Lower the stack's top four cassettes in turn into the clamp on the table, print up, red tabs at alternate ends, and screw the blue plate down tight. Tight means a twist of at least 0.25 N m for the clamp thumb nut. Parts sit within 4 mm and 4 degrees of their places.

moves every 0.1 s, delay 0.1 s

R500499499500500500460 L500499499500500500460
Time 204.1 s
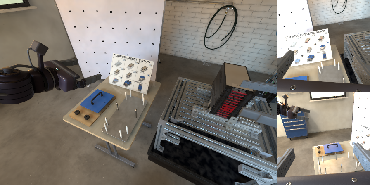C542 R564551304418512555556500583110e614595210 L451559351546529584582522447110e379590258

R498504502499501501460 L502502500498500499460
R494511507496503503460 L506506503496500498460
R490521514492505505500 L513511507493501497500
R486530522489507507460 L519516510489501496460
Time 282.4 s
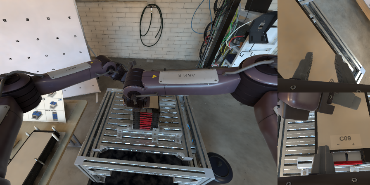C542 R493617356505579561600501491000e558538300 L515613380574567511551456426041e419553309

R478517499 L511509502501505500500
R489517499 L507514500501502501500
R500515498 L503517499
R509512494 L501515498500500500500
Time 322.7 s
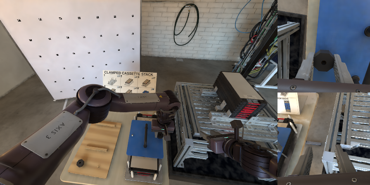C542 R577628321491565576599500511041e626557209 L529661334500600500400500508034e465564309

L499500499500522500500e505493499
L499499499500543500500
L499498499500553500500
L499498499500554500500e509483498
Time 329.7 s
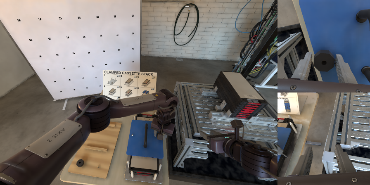C542 R577627321491565576599500511041e626557209 L529661334500600500409500542035e464573307

L499499499500504499500
L499499499500523500500e504491501
L499499499500544500500
L499499499500553500500
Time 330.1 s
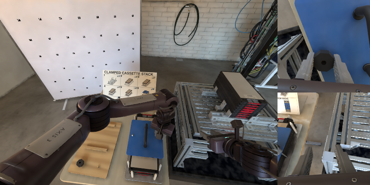C542 R577627321491565576599500511041e626557209 L529661334500600500422500563034e464570308

L499499499500555500500
L499499499500555500500
L499499499500555500500
L499499499500555500500e507484500
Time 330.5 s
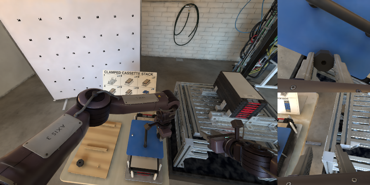C542 R577627321491565576599500511041e626557209 L529661334500600500495500600034e465565309

L499499499500555500500
L499499499500555500500
L499499499500555500500
L499499500500555500500
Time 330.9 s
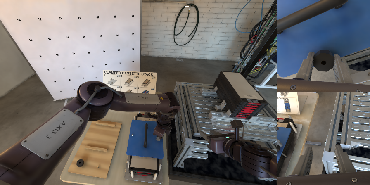C542 R577627321491565576599500511041e626557209 L529662334500600500564500577034e466560309

L499499500500555500500e507491498
L499499500500555501500e506497497
Re500499502 L499499500500555501500e505501499
L499499500500555501500e504503498
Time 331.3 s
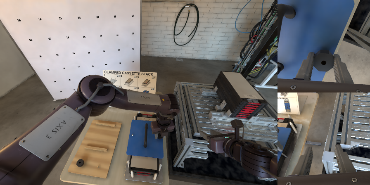C542 R577627321491564576599500511041e626557209 L529661334501600500600499503034e468555309

L499499500500555501500e504503499
Re501498502 L499499500501555500500e503502499
L499499500501555500500e502501499
L499499500501555500500e504499499
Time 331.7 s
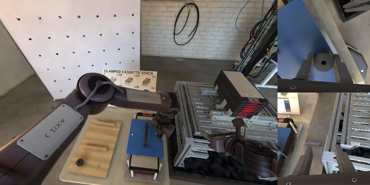C542 R577626321491564576599500512041e626557208 L529660334500600500568500427034e468555309

L499499500501555500500e504500500
L499499500501555500500e502500499
L499499500501555500500e502502500
L499499500501555500500e502502500
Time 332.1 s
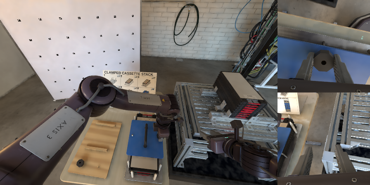C542 R577627321491565576599500511041e626557209 L529662334500600500491500400034e468556308

L499499499501555500500e503498499
L499499499501555500500
L499499499501551500500
L499499499501532500500
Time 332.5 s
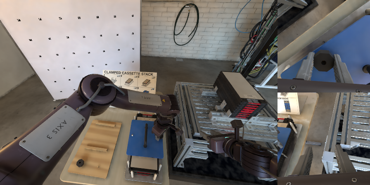C542 R577627321491565576599500511041e626557209 L529662334500600500420500441034e469554308

hold
hold
hold
L499499499501500500511
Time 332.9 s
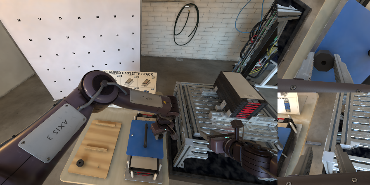C542 R577627321491565576599500511041e626557209 L529662334500600500406500465034e470551307

hold
hold
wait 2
L499499500
L499499500500487500500
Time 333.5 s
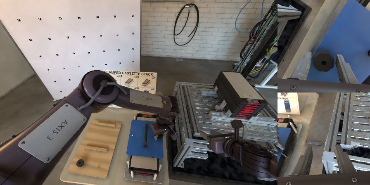C542 R577627321491565576599500511041e626557209 L529662334500600500406500465045e470551307

L499499499500465500500
L499500499500450499500
L499500499500445499500
L498499499500445500500
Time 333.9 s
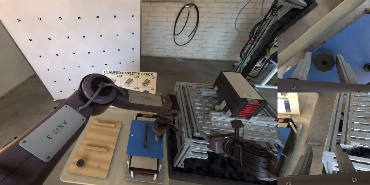C542 R577627321491565576599500511041e626557209 L529662334500600500439500420045e467557309

L499499499500446500500
L499499499500445500500
L499499499500445500500
L499500499501446500500
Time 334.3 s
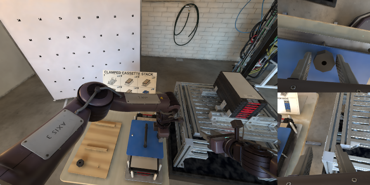C542 R577627321491565576599500511041e626557209 L529661334500600500520500402045e465564309

L498500499501445500500
L498499498500445500500
L499499499500445500500
L499499499500445500500
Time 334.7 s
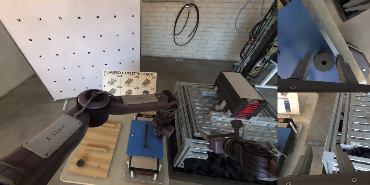C542 R577627321491565576599500511041e626557209 L529662334500600500580500440045e464568308

L499499499500446500500
L499500499501445500500e501505498
L499500498501445500500e502500499
L499499499500445499500e502499500
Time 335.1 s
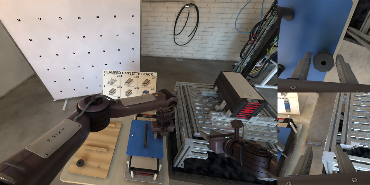C542 R577627321491565576599500511041e626557209 L529662334500600500598500521045e463572307

L499499499500445499500e503499500
L499499499500445500500e504499499
L499499499500445500500e505500499
L499499499500446500500e503500499
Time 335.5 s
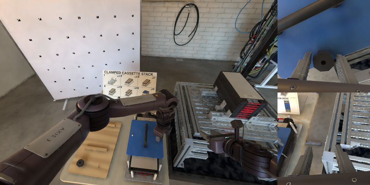C542 R577627321491565576599500511041e626557209 L529662334500600500549500587045e463572308

L499499498500446500500
L498499499500445500500e503500499
L498500499500445500500e503498499
L499499499500445500500e502501498
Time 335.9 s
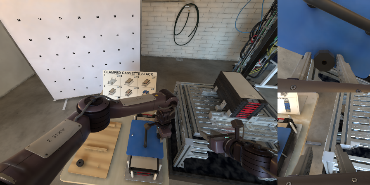C542 R577627321491564576599500511041e626557209 L529662334500600500468500595045e463572307

L499499498500445499500e501500500
L499499499501458500460
L499499499500480500460
L499499499500495500460
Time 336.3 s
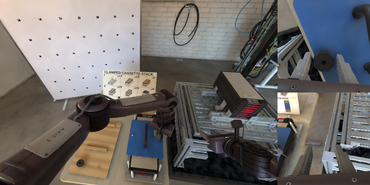C542 R577627321491565576599500511041e626557209 L529662334500600500410500543045e463573307

hold
L499499499500500500462
hold
L499499499500513499500
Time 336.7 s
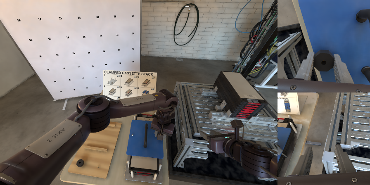C542 R577627321491565576599500511041e626557209 L529662334500600500409500542034e464573307

L499499499500536500500e503491501
L499499499500550500500
L499499499500554500500
L499499499500555500500e505487501
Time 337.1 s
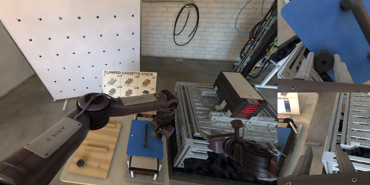C542 R577627321491564576599500511041e626557209 L529662334500600500445500584034e464569308

L499499499500555500500
L499499499500555500500
L499499499500555500500e507484500
L499499499500555501500
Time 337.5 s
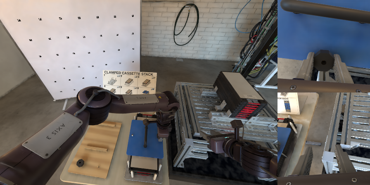C542 R577627321491565576599500511041e626557209 L529662334500600500527500596034e465562309

L499499500500555501500
L499499500500555501500
L499499500500555501500
L499499500500555501500e506497497
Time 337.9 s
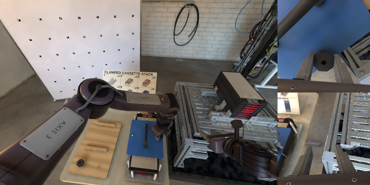C542 R577627321491564576599500511041e626557209 L529662334501600500585499553034e467557309

L499499500500555501500e504501498
Re500501501 L499499500501555501500e504500498
L499499500501555501500e504502498
L499499500501555501500e504502498
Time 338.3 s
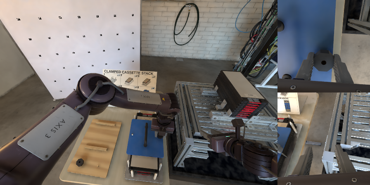C542 R577626321491565576599500511041e626557208 L529661334501600500596499471034e468555309

L499499500501555501500e505502499
L499499500501555500500e503500500
L499499500501555500500e503501500
L499499500501555500500e503502500
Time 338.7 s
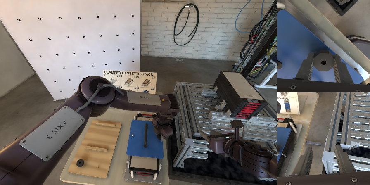C542 R577627321491565576599500511041e626557209 L529662334500600499542499409034e468556308

L500499500501555500500e503503499
L500499500501555500500e504501499
L500499499501555500500e504499499
L500499499501555500500
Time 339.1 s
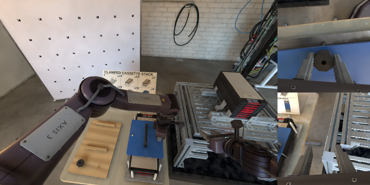C542 R577627321491565576599500511041e626557209 L529662334500600500460500408034e468556308

L500499499501555500500
L499499499501542500500
L499499499501520500500
hold
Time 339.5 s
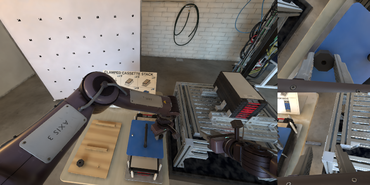C542 R577627321491565576599500511041e626557209 L529662334500600500408500461034e471552307

hold
L499499499500500500511
hold
hold
hold
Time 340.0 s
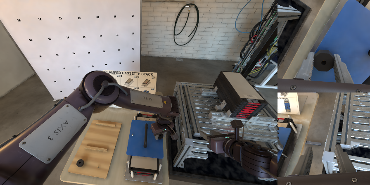C542 R577627321491565576599500511041e626557209 L529662334500600500406500466034e471551307

hold
hold
L499499500501496500500
L499499499501476500500
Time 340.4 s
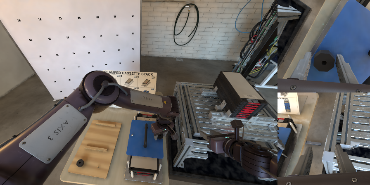C542 R577627321491565576599500511041e626557209 L529662334500600500406500466045e471551307

L499500499500455499500
L498500499500447499500
L498499499500446500500
L499499499500445500500
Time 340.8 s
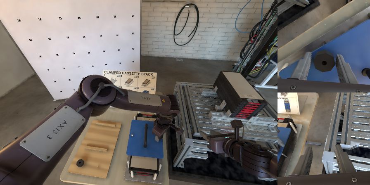C542 R577627321491565576599500511041e626557209 L529662334500600500448500415045e467558308

L499500498500445500500
L499499499500445500500
L499499499500445500500
L499499499501445500500
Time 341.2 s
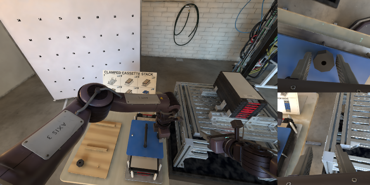C542 R577627321491565576599500511041e626557209 L529662334500600500519500402045e466563309

L499500499501446500500
L499500499500445500500
L499499499500445499500
L499499498501445500500
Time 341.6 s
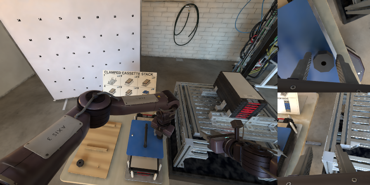C542 R577627321491565576599500511041e626557209 L529662334500600500586500449045e464569308

L498499498500445500500e502508498
L499499499500445500500
L499499499500446500500e503500499
L499500499500446500500
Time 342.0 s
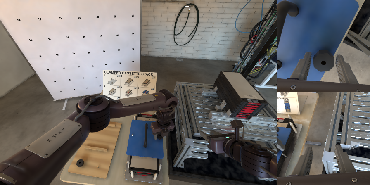C542 R577627321491565576599500511041e626557208 L529662334500600500591500541045e463573307

L499499500501445500500e502499499
L499499499500445500500e502497499
L499499499500445500500e503498499
L499499498500445500500e502499499
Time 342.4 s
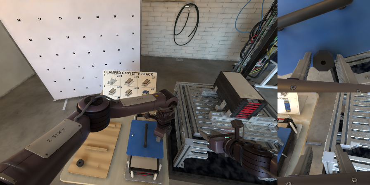C542 R577627321491564576599500511041e626557208 L529662334500600500540500591045e463573307

L499499499500445500500e502502498
L498499499500445500500e502501499
L498500498500445500500e503498500
L499499499501445500500
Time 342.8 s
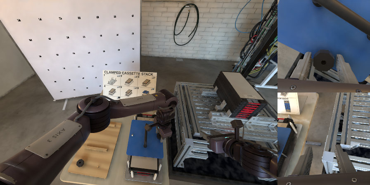C542 R577627321491565576599500511041e626557209 L529662334500600500458500591045e463573307

L499498499500449500460e503499499
L498499499500468499460
L499499500501489499460
L499500499500499500500
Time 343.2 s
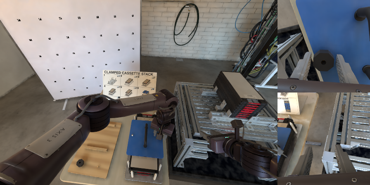C542 R577627321491564576599500511041e626557208 L529662334500600500410500543045e463572308

hold
L499499499500500500465
L499499499500504500500
L499499499500523500500
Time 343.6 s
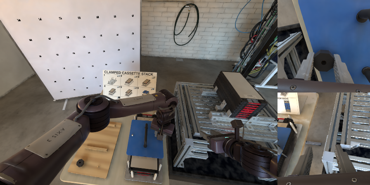C542 R577627321491565576599500511041e626557209 L529662334500600500409500542034e463573307

L499499499500544500500
L499499499500554500500e507486502
L499499499500555500500
L499499499500555500500
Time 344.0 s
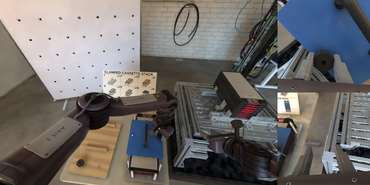C542 R577627321491565576599500511041e626557209 L529662334500600500446500584034e464569308

L499499499500555500500
L499499499500555500500
L499499499500555500500e508483499
L499499500500555500500
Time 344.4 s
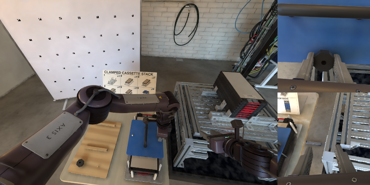C542 R577627321491565576599500511041e626557209 L529662334500600500527500596034e465564309

L499499500500555500500
L499499500501555500500
L499499500501555500500e505494499
L499499500501555500500e503500500
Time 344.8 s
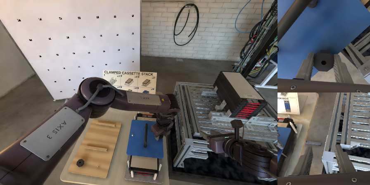C542 R577627321491565576599500511041e626557209 L529662334500600500594500534034e468556309

L499499500501555500500e503501500
L499499500501555500500e503501500
L499499500501555500500e502503500
L499499500501555500500e501502499
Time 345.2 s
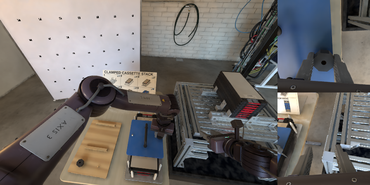C542 R577627321491565576599500511041e626557209 L529662334500600500588500452034e468556308

L499499500501555500500e503501500
L499499500501555500500e504499500
L500499500501555500500e505500500
L500499500500555500500e504501498
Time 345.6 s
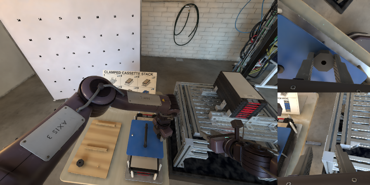C542 R577627321491565576599500511041e626557209 L529662334500600500533500406034e468556308

L500499500500555500500e503502498
L499499499500555500500e502501499
L499499499500555500500e503499499
L500499499500555500500
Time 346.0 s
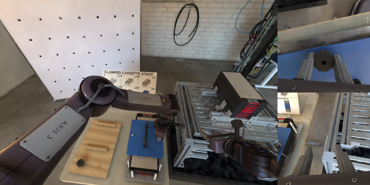C542 R577627321491564576599500511041e626557208 L529662334500600500442500418034e469555308

L500499499500551500500
L499499499500532500500
L499499499500511500500
hold
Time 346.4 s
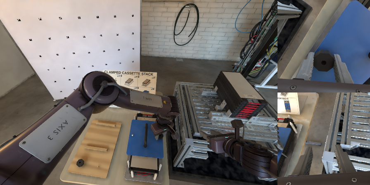C542 R577627321491564576599500511041e626557209 L529662334500600500407500464034e471552308

hold
L499499499500500500511
hold
hold
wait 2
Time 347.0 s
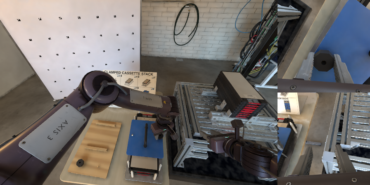C542 R577627321491565576599500511041e626557208 L529662334500600500406500466037e470551307

hold
L499499499500487500500
L499499499500465500500
L498500499500450500500
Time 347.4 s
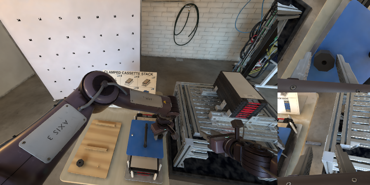C542 R577627321491565576599500511041e626557208 L529662334500600500409500458045e470552308

L498500499501446500500
L499499499501445500500
L499499498500445499500
L499500499500445499500
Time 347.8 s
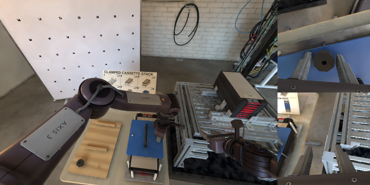C542 R577627321491565576599500511041e626557208 L529662334500600500467500406045e467559308

L499500499500445500500
L499499499500445500500
L498499499500446500500
L498499499500446500500
